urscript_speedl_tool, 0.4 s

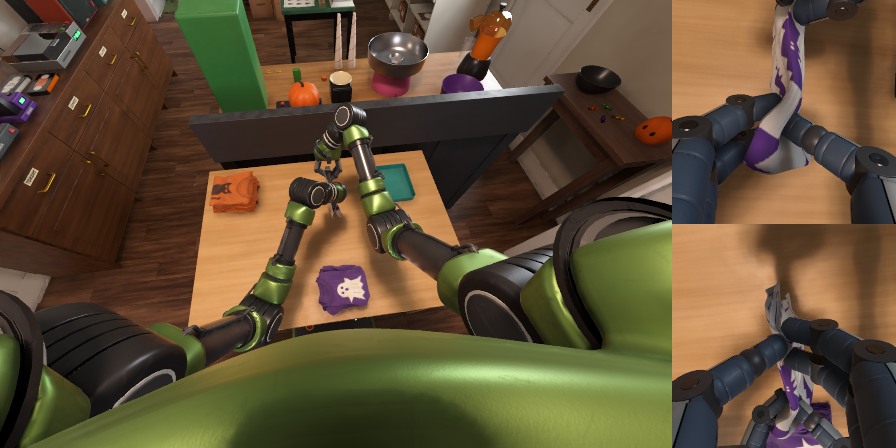R -23 673 531, 2 100 -9, 99 -1 12, 0, tips 0 -6 142, 12 7 145, -12 6 145. L -13 689 449, -5 87 48, 99 -1 12, 0, tips 0 5 141, 12 -9 145, -12 -8 144. Base. Camera 862, 0 90 44, 100 0 0

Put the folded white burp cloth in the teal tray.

speedl(in_tool([0.004, 0.009, 0.002, 0.01, 0.00, 0.00]), a=5) # right
rq_move(255) # right
set_thumb([0.000, 0.000, 0.000]) # right
set_index([0.000, 0.000, 0.000]) # right
set_middle([0.000, 0.000, 0.000]) # right
speedl(in_tool([0.002, 0.008, 0.004, 0.00, 0.00, 0.00]), a=5) # left
rq_move(255) # left
set_thumb([0.000, 0.000, 0.000]) # left
set_index([0.000, 0.000, 0.000]) # left
set_middle([0.000, 0.000, 0.000]) # left
set_base([0.085, -0.196, -0.004])
